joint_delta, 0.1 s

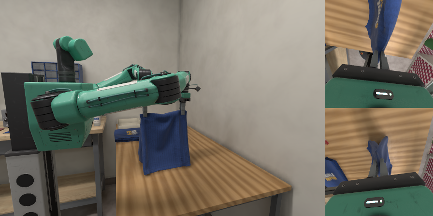R joints 102 17 -88 75 -80 99 -121, 657 -39 312, -1 0 -100, 2 -100 0, 8. L joints 119 14 -97 109 116 -81 92, 433 -41 313, 0 0 -100, 2 -100 0, 7. Torso joints 622. Base. Camera 293 -864 477, 28 95 -15, 96 -28 1

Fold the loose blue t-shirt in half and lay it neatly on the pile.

R497501498503498496501497 L499500496503496505502499 T524 B500500500
